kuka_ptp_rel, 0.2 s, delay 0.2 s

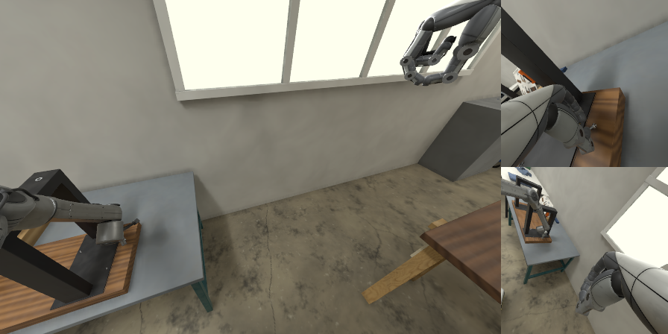R joints 101 98 -51 111 130 -85 0, 474 -335 1423, 0 0 -100, 64 76 0, 0, tips 19 44 122, 20 57 123, 7 47 74, -11 45 65. L joints 66 61 -122 67 -137 39 -53, 583 602 724, 5 8 -100, -53 -84 -9, 3, tips 17 -37 122, 18 -66 124, 7 -46 80, -11 -44 71. Torso joints 777. Base. Head -2 37. Camera 142 -3 1490, 79 -3 -61, -4 -100 0

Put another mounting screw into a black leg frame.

L: PTP_REL {A1 0.01, A2 0.02, A3 -0.08, A4 0.10, A5 -0.32, A6 -0.01, A7 -0.11}
L: GRIP(3.5)
